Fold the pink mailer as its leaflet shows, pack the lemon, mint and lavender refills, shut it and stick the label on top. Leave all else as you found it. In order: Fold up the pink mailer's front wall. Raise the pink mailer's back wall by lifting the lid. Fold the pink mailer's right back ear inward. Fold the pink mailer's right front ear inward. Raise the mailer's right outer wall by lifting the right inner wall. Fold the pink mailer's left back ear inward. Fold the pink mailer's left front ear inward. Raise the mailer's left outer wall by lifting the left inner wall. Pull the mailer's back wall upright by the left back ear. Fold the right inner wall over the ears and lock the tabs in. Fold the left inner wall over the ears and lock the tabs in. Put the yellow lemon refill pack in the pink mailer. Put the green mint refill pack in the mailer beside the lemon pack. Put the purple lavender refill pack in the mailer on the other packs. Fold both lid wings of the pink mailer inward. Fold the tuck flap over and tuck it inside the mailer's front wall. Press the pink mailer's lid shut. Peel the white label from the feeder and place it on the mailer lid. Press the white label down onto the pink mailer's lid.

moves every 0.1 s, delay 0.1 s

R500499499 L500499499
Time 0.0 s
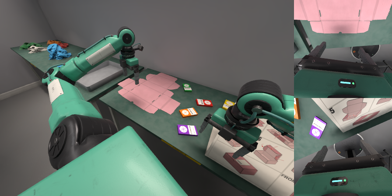C541 R564597294499600499564500423110e631554230 L476580381500600501563501423110e398565354 E551541

R500497499 L500497499
R500493499e500495500 L500493498e501493501
R500488498e500488500 L500487498e500487500
R500482498e500483500 L500481498e501482500
R500477498e500479501 L500476498e501478501
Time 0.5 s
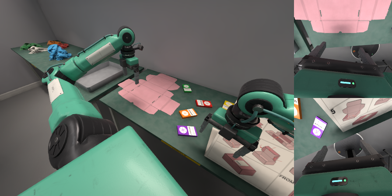C541 R564596294499600499564500423110e631555230 L476580381500600501563501423110e398566354 E551541

R500473499e499476501 L500472499e501475501
R500472499e499475501 L500472499e502475502
R499476499e499479501 L500476499e501478501
R499481498e500482501 L499481498e500481500
R500481498e500481501 L499480498e500480500
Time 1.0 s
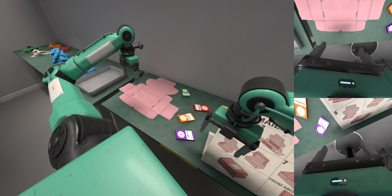C541 R564594294499600499564500423110e630554230 L476578381500600501563501423110e398565354 E551541

R500477499e500478500 L500476498e501477501
R500478499e500480501 L500477498e501478501
R500478498e500480501 L500479499e500478500
R500477498e500479501 L500477499e500477500
R500476499e500477501 L500475498e501476501
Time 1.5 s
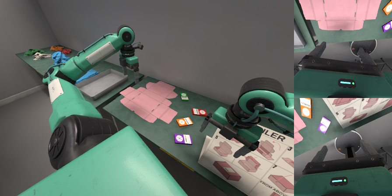C541 R564595294499600499564500423110e630555230 L476579381500600501563501423110e398566354 E551541

R500477499e500477501 L500475498e501476501
R500477498e500477501 L500476499e500476500
R500476498e500478501 L500476499e500476500
R500477498e500478501 L499477498e500477500
R499480499e500479501 L499480498e499478499
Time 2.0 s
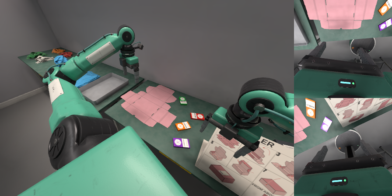C541 R564595294499600499564500423110e631555230 L476578381500600501563501423110e398566354 E551541

R499485499e500484501 L500485498e499481499
R500491498e500491501 L500491498e501488501
Le499497500
hold
hold
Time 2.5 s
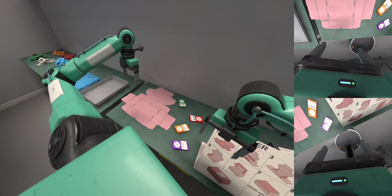C541 R564597294499600499564500423110e631555230 L476580381500600501563501423110e398566353 E551541

hold
hold
B500501501
B501506503
R499499499 B502513506
B502521510
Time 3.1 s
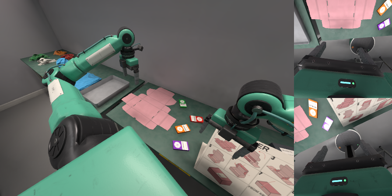C541 R564597294499600499564500423110e630555230 L476580381499600501563501423110e398566354 E551541

B503529514
B504536518
B504542521
B504548523
B505553525
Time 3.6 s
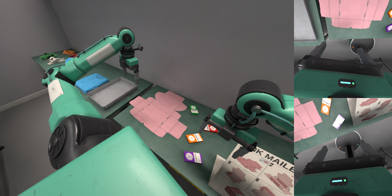C541 R563597294499600499564500423110e631555227 L476580381499600501563501423110e400566352 E551541

L499499499 B506557528
B506561531
R500499499 B506565532
B506567533
B506568533
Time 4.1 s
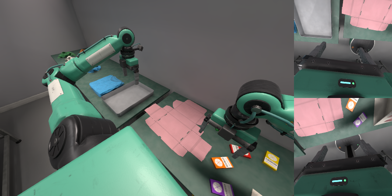C541 R563597294499600499564500423110e632554225 L476580381500600501563501423110e401566351 E551541

B506568533
B506568533
B506567533
B505564532
B505561530
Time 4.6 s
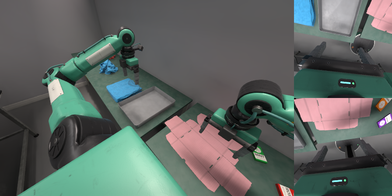C541 R564597294499600499564500423110e633554225 L476580380500600501563501423110e401566351 E551541

B505557528
B505553526
B505547524
B504541521
B504535517
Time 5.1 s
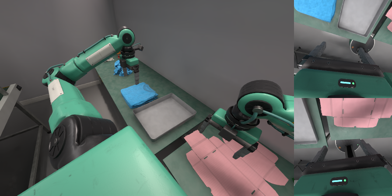C541 R564597294499600499564500423110e632554226 L477580380500600501563501423110e400565352 E551541

B503529514
B502521510
B501513507
B501506503
hold
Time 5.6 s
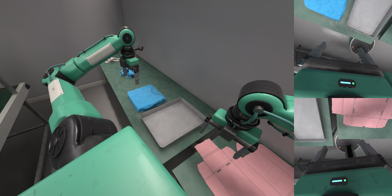C541 R564596293499600499564500423110e632554228 L477580380500600501563501423110e399565353 E551541

hold
hold
hold
E499500
E487502
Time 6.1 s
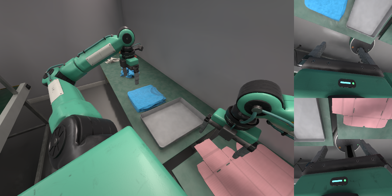C541 R564597294499600499564500423110e631554230 L476580381500600501563501423110e398566353 E551541

E464505
E432509
E400513
E372517
E353519
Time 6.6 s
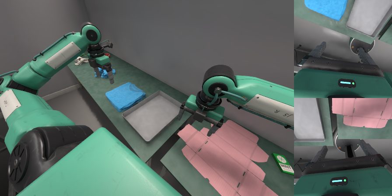C544 R542596310500600499583500445110e624554268 L433579367499600501583501445110e365565318 E534543

E343521
E344521
E355519
E375516
E404513
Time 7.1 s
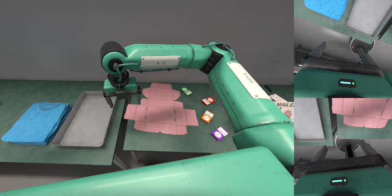C550 R470593316500600499598500522110e557551347 L353577277499600500598501522110e342563195 E487549

E438508
hold
hold
hold
hold
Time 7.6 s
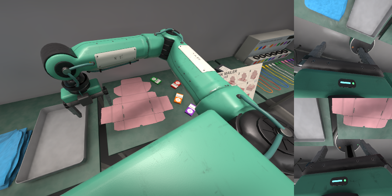C552 R447593305501600499588500548110e523551359 L346576236499600500588501548110e358562153 E471552

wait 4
R502500497498501500500
R503501494494502500500e503503501
R503502490491503500500e506501502
R504502486488504500500e508504503
R504501482484506500500e509506503
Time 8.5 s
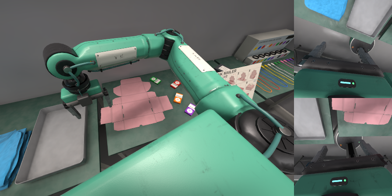C552 R448593303501600492589503546110e524551359 L346576235499600500588501548110e358562153 E471552

R503498479480508500500e512507504
R502496477477510500500e515507504 Le500496498
R501492475474513500500e517507504 Le500501501
R499486475471516499500e519509504 Le499503501
R495479477468518498500e520510505
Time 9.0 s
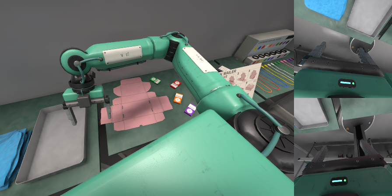C552 R448592292497590456595516526110e531554362 L346577235499600500588501548110e358562153 E471552

R491473482466521497500e521510504
R487468489464524496500e525512504
R482463499463527495500e525511503
R477460511461530494500e526511502
R473461526460533492500e527513501
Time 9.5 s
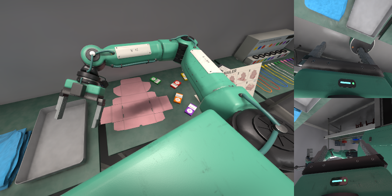C552 R441577285474549417596510475110e544559363 L346576235499600500588501548110e358562153 E471552

R471465542459535490500e528514500
R472472558458536487500e529514499
R475483573458538485500e530513498
R481496584458539484500e530511497
R489512592458539482500e530512496
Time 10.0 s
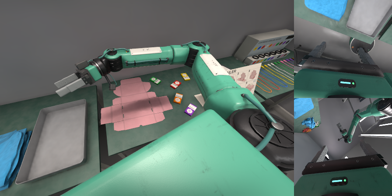C552 R426562310425500433559455434110e559565363 L346577235499600500588501548110e358562153 E471552

R499527597458538480500e529510495
R511542595459538479500
R523554589460537478500e527505494
R534564579461535477500e526504494
R545571567462533477500e525504493
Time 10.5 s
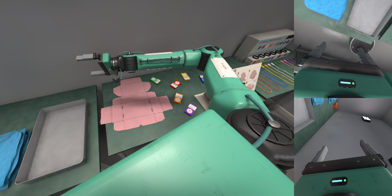C552 R427579359400508498493404473110e575568361 L346576235499600500588501548110e358562153 E471552

R553573553463531477500e525505492
R559572539464529477500e523504492
R562569524466526478500e519502493
R563563512468524479500e519500493
R561554502470521481500
